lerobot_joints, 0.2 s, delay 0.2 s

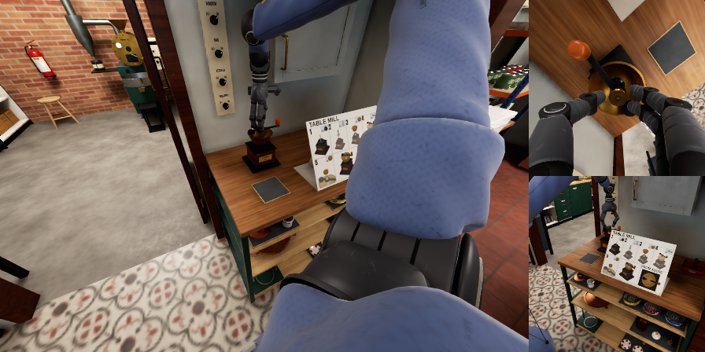R joints -22 133 8 100 -62 35 2, 679 -626 219, 1 0 -100, -48 88 0, 37, tips 0 -31 176, 15 29 178, -15 30 178. Torso joints 601. Base. Head -46 40. Camera 114 -69 576, 53 -55 -65, -72 -70 0
{"j1.pos": -21.5, "j2.pos": 133.2, "j3.pos": 8.0, "j4.pos": 99.9, "j5.pos": -62.1, "j6.pos": 35.2, "j7.pos": 1.9, "grip.pos": 25, "thumb_x.pos": 0.0, "thumb_y.pos": -30.5, "thumb_z.pos": 176.2, "index_x.pos": 15.2, "index_y.pos": 29.2, "index_z.pos": 178.1, "middle_x.pos": -15.2, "middle_y.pos": 29.7, "middle_z.pos": 178.5, "t1.pos": 600.7, "forward.pos": 0.0, "left.pos": 0.0, "turn_left.pos": 0.0, "pan.pos": -46.0, "tilt.pos": 39.9}

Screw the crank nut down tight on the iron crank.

{"j1.pos": -20.5, "j2.pos": 137.7, "j3.pos": 1.8, "j4.pos": 100.8, "j5.pos": -53.7, "j6.pos": 38.0, "j7.pos": -42.3, "grip.pos": 25, "thumb_x.pos": 0.0, "thumb_y.pos": -30.0, "thumb_z.pos": 176.1, "index_x.pos": 15.2, "index_y.pos": 29.1, "index_z.pos": 178.2, "middle_x.pos": -15.2, "middle_y.pos": 29.8, "middle_z.pos": 178.4, "t1.pos": 600.8, "forward.pos": -0.1, "left.pos": -0.1, "turn_left.pos": 0.0, "pan.pos": -46.0, "tilt.pos": 39.9}
